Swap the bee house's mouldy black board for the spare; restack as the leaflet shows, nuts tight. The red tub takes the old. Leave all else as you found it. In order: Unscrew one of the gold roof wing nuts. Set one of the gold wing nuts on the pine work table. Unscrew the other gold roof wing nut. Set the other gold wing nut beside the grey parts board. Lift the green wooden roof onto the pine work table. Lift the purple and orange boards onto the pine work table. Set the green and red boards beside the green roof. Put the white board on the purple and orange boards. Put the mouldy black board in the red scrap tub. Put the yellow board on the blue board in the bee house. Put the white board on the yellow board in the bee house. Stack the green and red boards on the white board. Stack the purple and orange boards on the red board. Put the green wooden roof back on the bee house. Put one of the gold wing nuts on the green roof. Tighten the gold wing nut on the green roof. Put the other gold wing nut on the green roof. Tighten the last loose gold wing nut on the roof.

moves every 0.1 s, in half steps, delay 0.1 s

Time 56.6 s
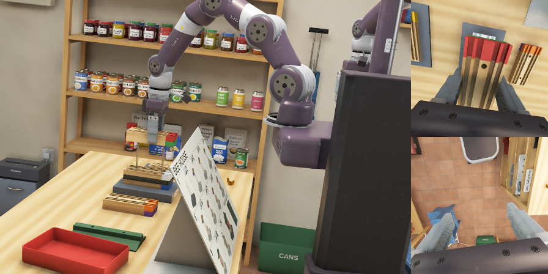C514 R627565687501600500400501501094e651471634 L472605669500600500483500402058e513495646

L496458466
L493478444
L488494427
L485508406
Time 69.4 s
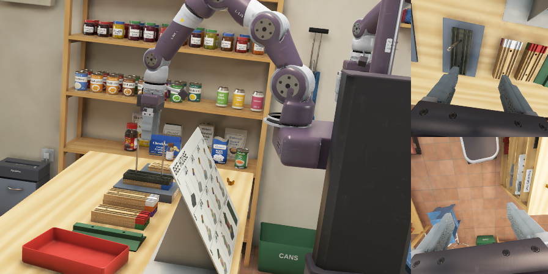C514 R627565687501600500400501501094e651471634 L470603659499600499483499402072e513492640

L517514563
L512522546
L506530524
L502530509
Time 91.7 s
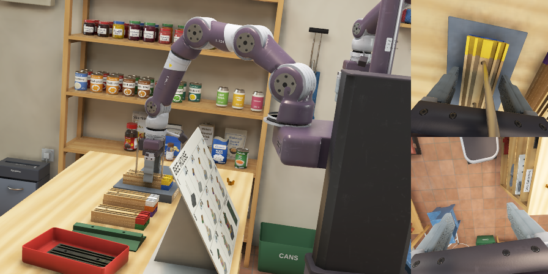C514 R627565687501600500400501501094e651471634 L472639670500600500483500401072e502519653

L503428497
L503412497
L503402497
L503404497
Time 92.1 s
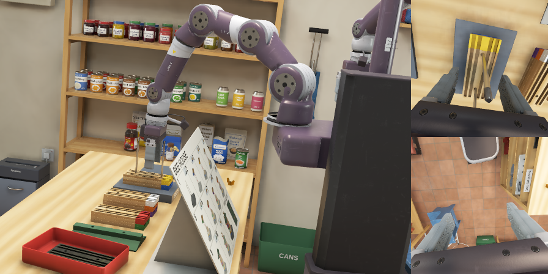C514 R627565687501600500400501501094e651471634 L473624670499600500483500401072e507506650

L502412496
L501426489
L496442471
L493460450
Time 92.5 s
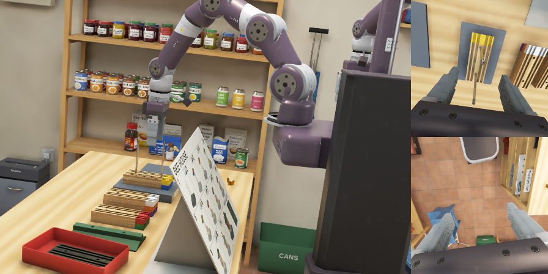C514 R627565687501600500400501501094e651471634 L472608668499600500483500402072e512495645

L489480431
L489500419
L485516409
L484534407
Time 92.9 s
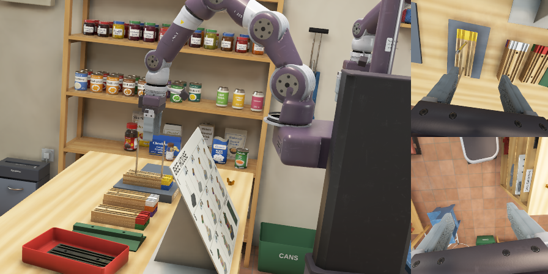C514 R627565687500600500400500501094e651471634 L470605654500600500483500402072e511493636

L486556413
L487570423
L489576434
L491570446
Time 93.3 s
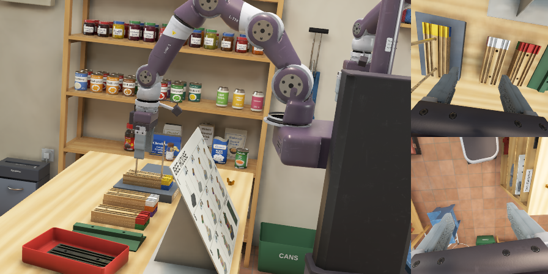C514 R627565687500600500400500501094e651471634 L466617637500600501483501402072e502502628

L495552462
L497530476
L501512489
hold
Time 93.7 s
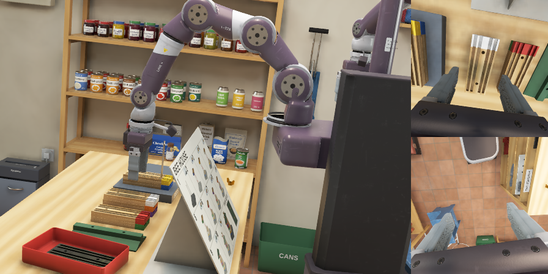C514 R627565687500600500400500501094e651471634 L465627630500600500483500401072e499508625

hold
hold
hold
L500514500
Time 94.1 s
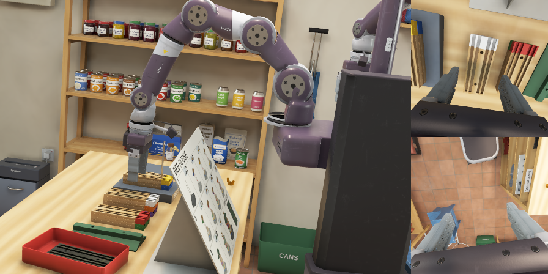C514 R627565687501600500400501501094e651471634 L465627629500600500483500401072e499508625

L500530500
L500546500
L501554501
L501548501
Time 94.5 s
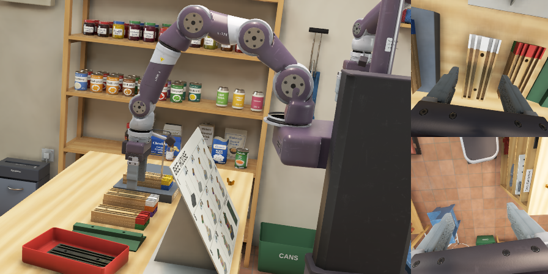C514 R627565687500600500400500501094e651471634 L464636630500600500483500401072e495515626

L503538500500500500500
L501526499
L501520499
L501510499
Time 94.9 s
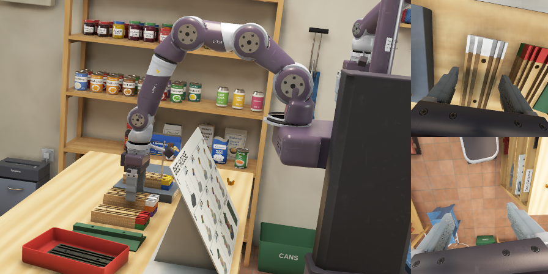C514 R627565687500600500400500501094e651471634 L464643630500600500483500401072e493521626

hold
hold
L503498500
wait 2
L501498499500500500474
hold
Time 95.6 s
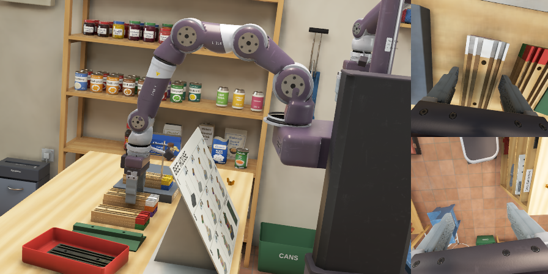C514 R627565687501600500400501501094e651471634 L464643630500600500483500401071e493521626

hold
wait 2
L503494500
L503476500
L503454500
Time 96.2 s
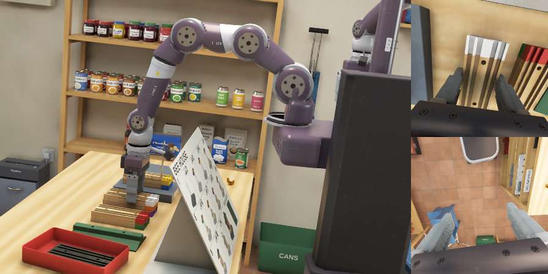C514 R627565687501600500400501501094e651471634 L465643630500600500483500401057e493520626

L503424503
L505400509
L508388527
L512390546
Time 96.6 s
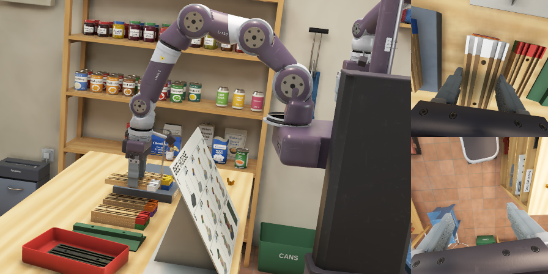C514 R627565687501600500400501501094e651471634 L465626631499600500483500401057e500505627

L513396559
L514406563
L515426573
L517446582
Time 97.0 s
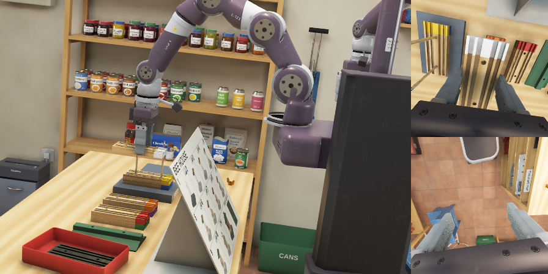C514 R627565687501600500400501501094e651471634 L467606643499600500483499401057e510493633

L519470590
L519490593
L517502582
L514506566
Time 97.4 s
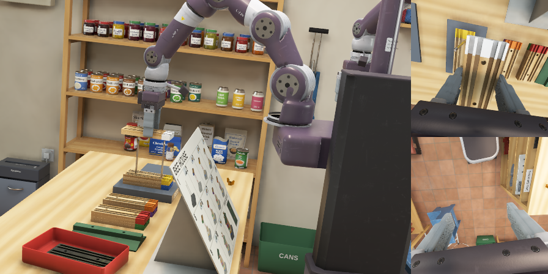C514 R627565687501600500400501501094e651471634 L471601662500600499483499401057e514493642

L509514543
L506520522
L503516506501500501500
hold
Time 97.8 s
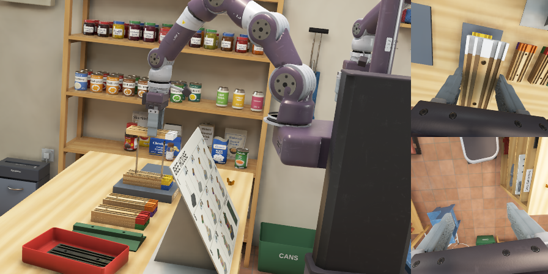C514 R627565687501600500400501501094e651471634 L472605670500600499483500401057e513496646

hold
hold
hold
L504498499
L504502499
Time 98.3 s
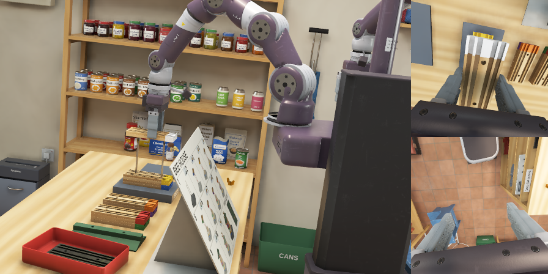C514 R627565687500600500400501501094e651471634 L472605670500600500483500401057e513495646

L503506497
L503508497
L503508497
L501508499
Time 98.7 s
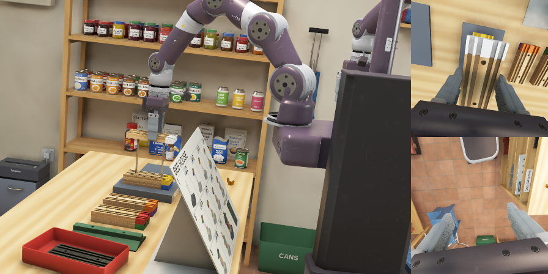C514 R627565687501600500400501501094e651471634 L472607670500600500483500401057e512497647

L501510499
L503510497
L503508497
L501508499
